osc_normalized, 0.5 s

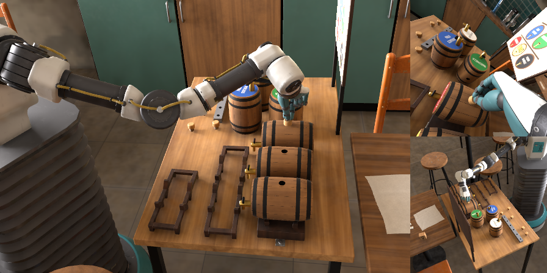R 515 -608 169, 2 -1 -100, 94 35 1, 0, tips 15 46 124, 23 53 125, 6 50 125, -10 43 56, -22 42 51. Base. Camera -405 -1150 918, 58 55 -60, 63 -77 -10

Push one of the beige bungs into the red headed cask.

[0.000, 0.000, 0.000, 0.000, 0.000, 0.000, 1.00, 0.000, 0.000, 0.000, 0.000, 0.000, 0.000, 0.000, 0.000, 0.000, 0.000, 0.000, 0.000, 0.000, 0.000, 0.000, 0.000, 0.000, 0.000]
